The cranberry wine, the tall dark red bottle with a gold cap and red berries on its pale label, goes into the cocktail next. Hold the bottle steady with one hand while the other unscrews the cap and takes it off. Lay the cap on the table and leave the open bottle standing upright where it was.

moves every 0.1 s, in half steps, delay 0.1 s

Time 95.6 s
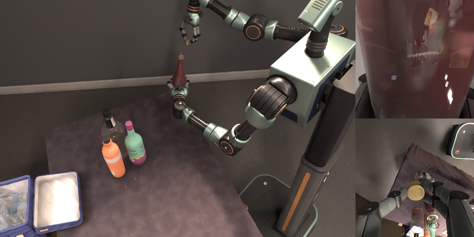C548 R496723585480597487577507437019t500481644i512518646m488518646e576694558 L481771564499501600401487499024t500525642i512484643m488484643e541768451

R491514492494508506500 L480492389504502494500
R493512492494508506500 L483494387505502496500
R494514494492508507500 L483494387503500497500
R492514494494508506500 L484492389501500497500
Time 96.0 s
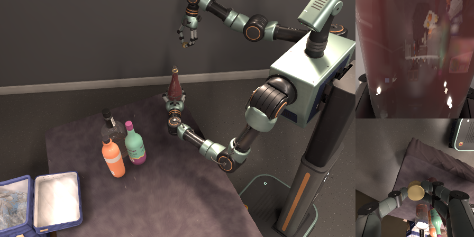C548 R493727583475595483573507432019t500481644i512518646m488518646e576696558 L476770540500496600400492500024t500525642i512484643m488484643e537767429

R492514494494508506500 L483494387501500496500
R492514494494508506500 L485494387501500496500
R494514494494508506500 L485494387501500497500
R494514494494508506500 L488494388501498497500
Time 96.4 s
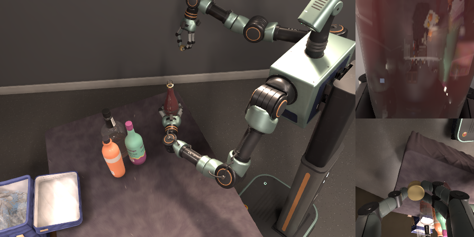C548 R489730582470593480568507427019t500481644i512518646m488518646e576697558 L472770516500493600400495500024t500525643i512484643m488484643e533760407

R494514494494508506500 L488494388
R494514496493508504500 L489494386499496498500
R492514494493508504500 L488494388501496496500
R492514494494508506500 L485494387499494496500
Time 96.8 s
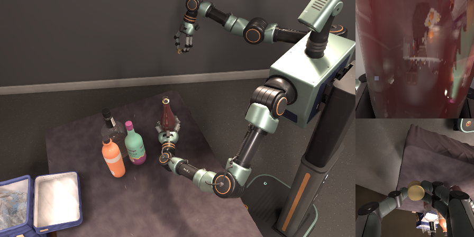C548 R486734581465591477564505423019t500481644i512518646m488518646e576698558 L469770492498492600400497498024t500525642i512484643m488484643e529745388

R494514494494508506500 L483494387499494498500
R494514494492508507500 L481494386499492498500
R492512494492508507500 L476494390499488498500
R494514496494508506500t500529485i500475488 L461494395496484499500
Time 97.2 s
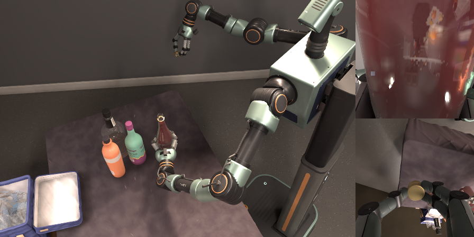C548 R483737580460588475559503419019t500481644i512518646m488518646e576700558 L465770468493490599400501493024t500525642i512484643m488484643e526729377

R494514494494508506500 L445494405494480500500
R491514492494508506500 L428496423492478501500
R491514492494508506500 L415498436490474501500
R490514491494510506500 L408510444489470499500
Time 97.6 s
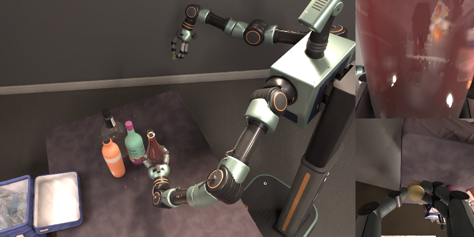C548 R479741579455585473554501416019t500481644i512518646m488518646e576701558 L454771448480493598402501480024t500525642i512484643m488484643e523721375

R489514487495510504500 L410524452487470498500
R488512483497508503500 L424536468489472499500
R487510479497508505500 L441540482489478499500
R490508478499506504500 L470534493491488499500
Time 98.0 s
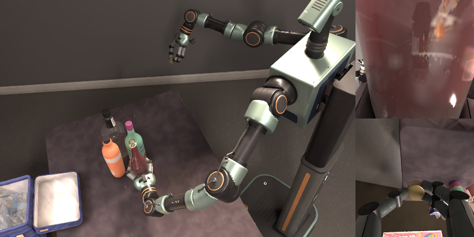C548 R475744576451583473548500412019t500481644i512518646m488518646e576702557 L434776439461498592408500461024t500525642i512484643m488484643e523731381

R494504481499506503500 L493522498
R499500485 L506512500
R505498490501502502500 L508500499
L506496500497500499500
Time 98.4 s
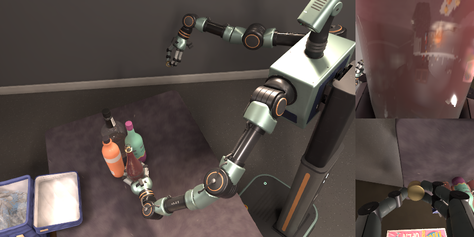C548 R471746572449582474544499410019t500481644i512518646m488518646e575703554 L430784438456500590410499456024t500525643i512484643m488484643e522738387

hold
R506496500500500500500
hold
R508496499
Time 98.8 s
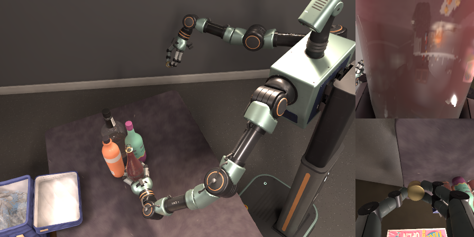C548 R471747572448582475544500410019t500481644i512518646m488518646e575704554 L430784438457500590410500457024t500525643i512484643m488484643e522739387

hold
hold
hold
hold
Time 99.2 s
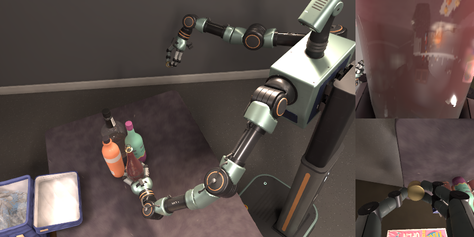C548 R471747572448582475544500410019t500481644i512518646m488518646e575704554 L430784438457500590410500457024t500525643i512484643m488484643e522738387

R510496499
R511496501
hold
hold
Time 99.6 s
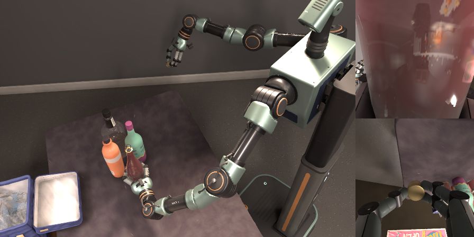C548 R472747572449582475544500410019t500481644i512518646m488518646e575705554 L430784438457500590410500457024t500525643i512484643m488484643e522738387

hold
L506498500502498499500t500484495i500506499m500506499
Lt500501500i500501500m500501500
Lt500501500i500498500m500499500
Lt500501500i500497500m500497500
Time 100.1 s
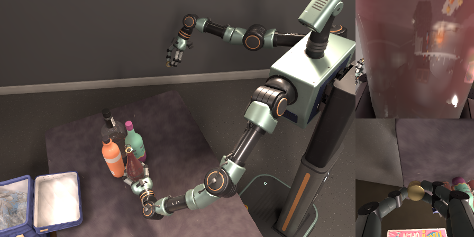C548 R472746572448582475544500410019t500481644i512518646m488518646e575705554 L430784438456499590410500456027t500528643i512484643m488484643e522739388

Lt500500499i500496500m500496500
Lt500506500i500487501m500487501
Lt500518501i500474502m500473502
Lt500530501i500465502m500465502
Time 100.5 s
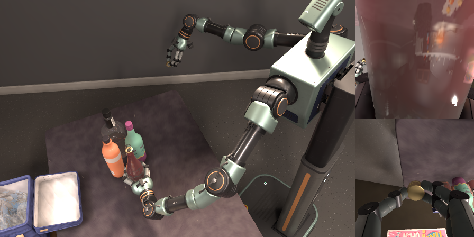C548 R472746572448582475544500410019t500481644i512518646m488518646e575704554 L430784438456500590410500456036t500532643i512478644m488479644e522739387

Lt500532500i500468501m500468501
Lt500519501i500477501m500477501
hold
hold
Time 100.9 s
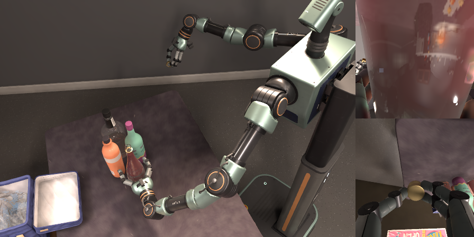C548 R472746572448582475544500410019t500481644i512518646m488518646e575704554 L430784438456500590410500456106t500564645i512442646m488442646e522739387

hold
hold
hold
hold
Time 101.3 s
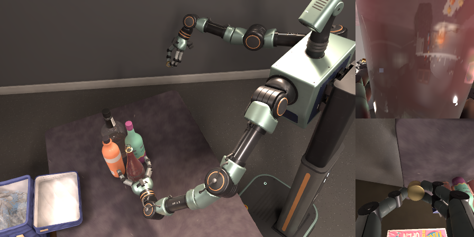C548 R472746572448582475544500410019t500481644i512518646m488518646e575704554 L430784438456500590410500456112t500565646i512436647m488436647e522739387

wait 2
L506496494
L509496484
L520494466
L532492443
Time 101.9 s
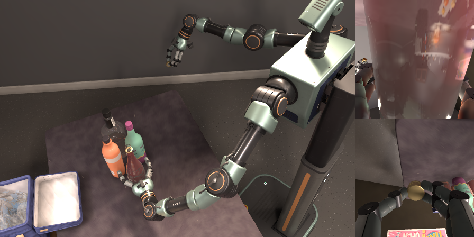C548 R472746572448582475544500410019t500481644i512518646m488518646e575704554 L431784436456500590410500456112t500566646i512436647m488436647e523738387

L540488423
L546480411
L542466406499500504500
L528450408497502509500
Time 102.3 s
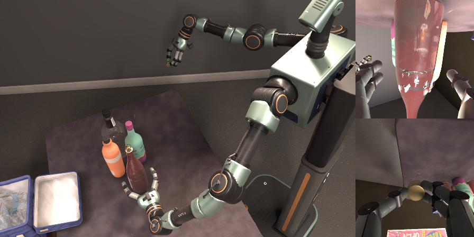C548 R472746572448582475544500410019t500481644i512518646m488518646e575704554 L439781419456500590410500456112t500566646i512436647m488436647e525731379

L501438415493500517500
L471432427491496522500
L450426439490490527500
L437424451489488531500
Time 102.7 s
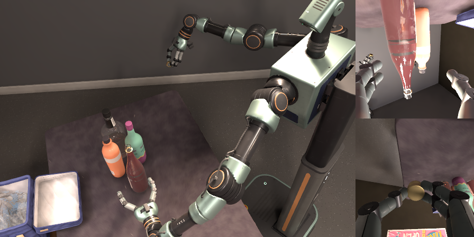C548 R472746572448582475544500410019t500481644i512518646m488518646e575704554 L437769401454500589412486455112t500566646i512436647m488436647e523722375

L430424468489486531500
Rt500529486m500475488 L425422483487484532500
L426424499489484531500
L425424517492484532500
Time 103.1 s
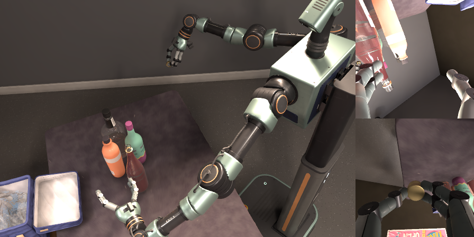C548 R472746572448582475544500410019t500481644i512518646m488518646e575704554 L420753395446497584423462449112t500566646i512436647m488436647e516720379

L425426527491484530500
L427426535491484530500
L432424537491482530500
L436422541491482530500
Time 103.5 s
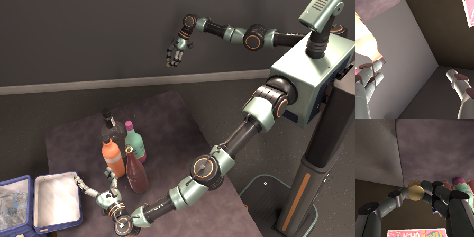C548 R472746572448582475544500410019t500481644i512518646m488517646e575704554 L403738401438489578440443444112t500566646i512436647m488436647e509718385

L441424539492482528500
L449432536494482525500
L462446532494486519500
L479462520496490512500
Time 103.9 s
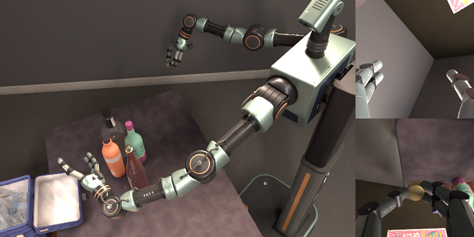C548 R472746572448582475544500410019t500481644i512518646m488517646e575705554 L390723408432480571460429442112t500566646i512436647m488436647e505716390

L492478509498494507500
L501488504
hold
hold
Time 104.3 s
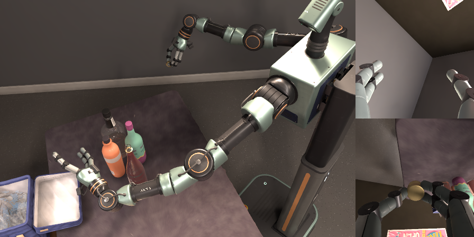C548 R472746572448582475544500410019t500481644i512518646m488517646e575705554 L387719410431478569465427441112t500566646i512436647m488436647e503716392

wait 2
R506500500 L507498502
R506508498e498500501 L507506502e497512505
R506518498e498514501 L509518501e497524503
R506530498e500528500 L506530500e499536503
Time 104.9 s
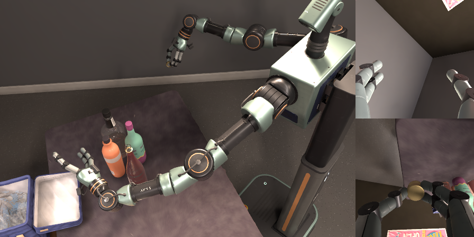C548 R472747572448582475544500410019t500481644i512518646m488517646e575705554 L387720410431478569465427442112t500566646i512436647m488436647e503717392

R506538498e500536500 L506536500e497544505
R506548498e500540500 L506546500e495548510
R506548500e500538500 L507546502e494548513
R508542499e500536500 L507542502e497544509
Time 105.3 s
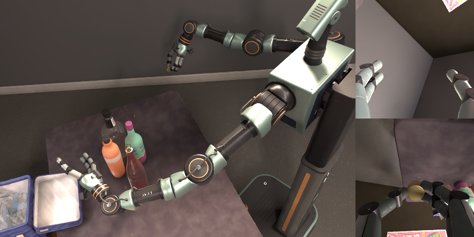C548 R472756572448582475544500410019t500481644i512518646m488517646e575713554 L387729410431478569465427442112t500566646i512436647m488436647e503725392

R508536499e500534500 L507534502e497540505
R508534497e498532501 L506530500e499538503
R506536498e498532501 L506532500e499540503
R506536498e498534501 L506534500e498542501
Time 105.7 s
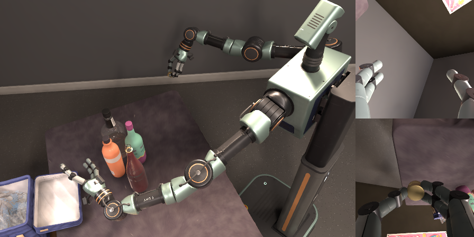C548 R472765572448582475544500410019t500481644i512518646m488517646e575722554 L387738410431478569465427441112t500566646i512436647m488436647e503734393

R506538498e500536500 L507536502e499544503
R506534498e500536500 L507534502e499540503
R508534497e500534500 L507534502e499540503
R506536498e500532500 L507534502e497540505
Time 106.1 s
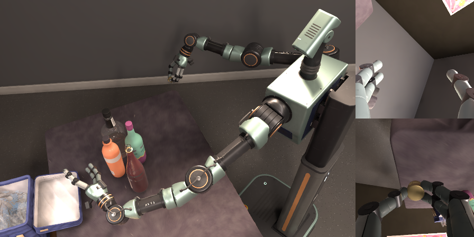C548 R472774572448582475544500410019t500481644i512518646m488517646e575730554 L387747410431478569465427442112t500566646i512436647m488436647e503743393

R506536498e498532501 L506534500e499540503
R506536498e498536501 L506536500e499542503
R506534500e500536500 L506534500e498540501
R506538500e500534500 L507534502e499540503
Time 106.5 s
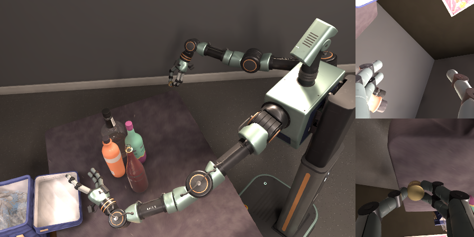C548 R472782572448582475544500410019t500481644i512518646m488517646e575738554 L387755410431478569465427442112t500566646i512436647m488436647e503751393

R506538500e500534500 L507534502e497542503
R506538498e500536500 L507536502e499542503
R506534498e500534500 L506534500e499540503
R506532498e498534501 L506530500e500538500
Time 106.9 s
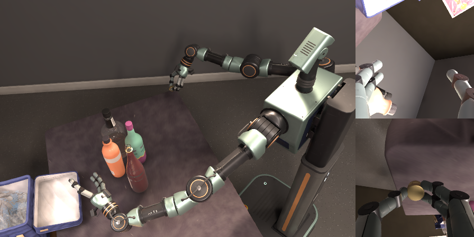C548 R472791572448582475544500410019t500481644i512518646m488517646e575747554 L387763410431478569465427441112t500566646i512436647m488436647e503760393

R506524498e498530501 L506522500e503536495
R506514498e498520501 L507512502e503524495
hold
hold
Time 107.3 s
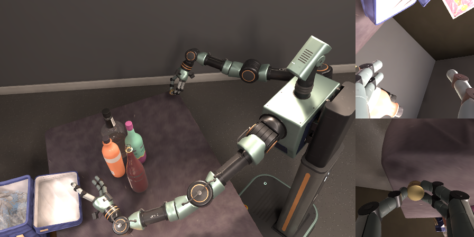C548 R472796572449582475544500410019t500481644i512518646m488517646e575754554 L387769410431478569465427441112t500566646i512436647m488436647e503766392

L507498502
hold
hold
R506502500
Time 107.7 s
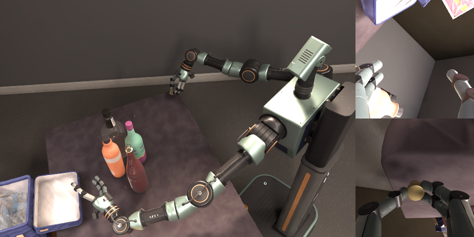C548 R472796572448582475544500410019t500481644i512518646m488517646e575754554 L387769410431478569465427441112t500566646i512436647m488436647e503766392

R506508500
R506516498
R506522498
R506520498
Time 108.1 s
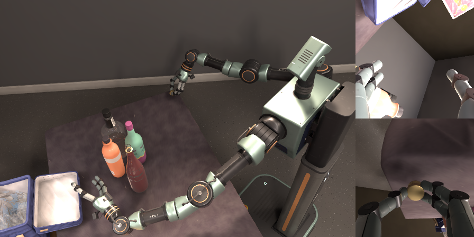C548 R472798572448582475544500410019t500481644i512518646m488517646e575754554 L387769410431478569465427441112t500566646i512436647m488436647e503766392

R506514498
R506510498
hold
R506500500
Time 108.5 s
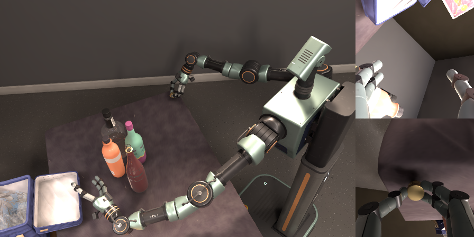C548 R472802572449582475544500410019t500481644i512518646m488517646e575755554 L387769410431478569465427441112t500566646i512436647m488436647e503766392

hold
hold
hold
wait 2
R504498499
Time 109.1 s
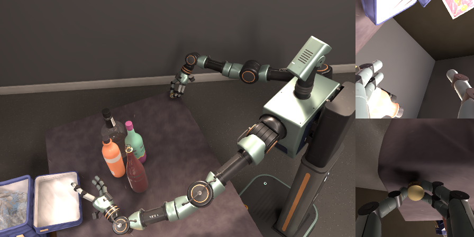C548 R472803572448582475544500410019t500481644i512518646m488517646e575755554 L387769410431478569465427441112t500566646i512436647m488436647e503766392

hold
hold
hold
Rt500523490i500481492m500481492
Rt500508498i500493498m500493498
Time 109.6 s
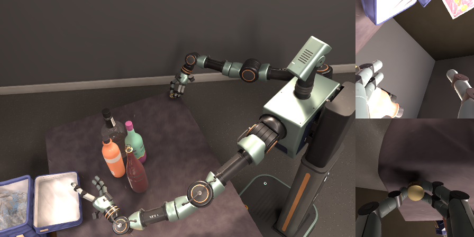C548 R472803572448582475544500410019t500481644i512518646m488517646e575753554 L387769410431478569465427441112t500566646i512436647m488436647e503766392

Rt500499500i500501500m500501500
Rt500498500i500502500m500502500
Rt500498499i500503500m500503500
Rt500497500i500504500m500504500
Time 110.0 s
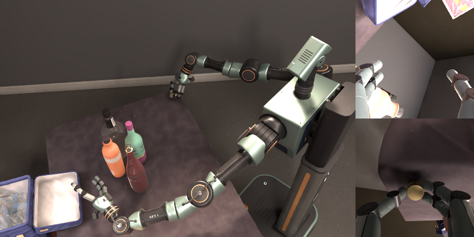C548 R472803572448582475544500410024t500478645i512520646m488519646e575753554 L387769410431478569465427441112t500566646i512436647m488436647e503766392

Rt500488500i500513500m500514500
Rm500512500
hold
Ri500504500m500504500
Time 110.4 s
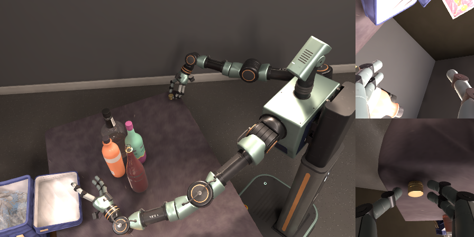C548 R472803572448582475544500410046t500468645i512531646m488531646e575753554 L387769410431478569465427441112t500566646i512436647m488436647e503766392

R506496498
R506488498
R508476499
R513456502
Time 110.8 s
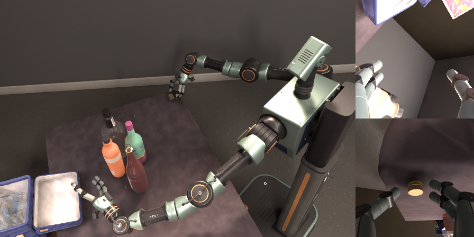C548 R471801572448582475544500410050t500466645i512533646m488533646e575753554 L387769410431478569465427441112t500566646i512436647m488436647e503766392

R520442504
R523434507
R526438508
R522454508
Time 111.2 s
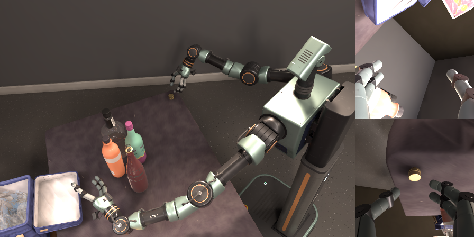C548 R475790574448582475544500410050t500466645i512533646m488533646e575758554 L387769410431478569465427441112t500566646i512436647m488436647e503766392

R516472505
R509486501
hold
hold
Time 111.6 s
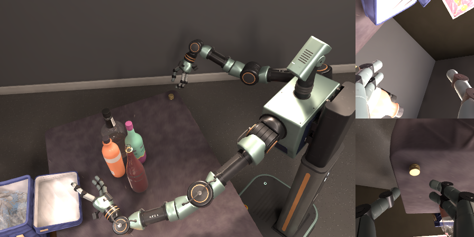C548 R477785575448582475544500410050t500466645i512533646m488533646e576758555 L387769410431478569465427441112t500566646i512436647m488436647e503766392

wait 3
R502498499
hold
hold
R504496501
